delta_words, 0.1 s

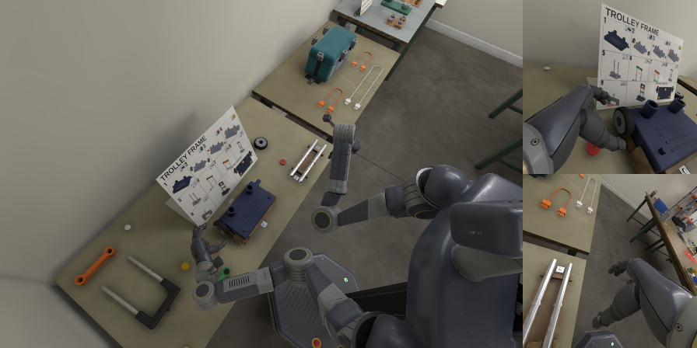R 426 852 617, -4 100 1, 82 3 57, 96, tips 15 -9 124, 24 100 125, 6 103 125, -10 40 67, -21 39 60. L -82 943 264, 42 59 69, 82 8 -57, 82, tips 15 2 125, 23 -95 126, 6 -95 126, -10 -40 66, -22 -40 59. Base. Camera 1016, 9 87 49, 99 -10 0

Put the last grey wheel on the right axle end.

R left 10 down 3 away 4 tipnear 1 ccw 6 tipright 1 close 5t500504501i500499500m500495500r500500499l500500500 L right 0 open 1t500500500i500500500m500499500r500499499l500500500 B500500500
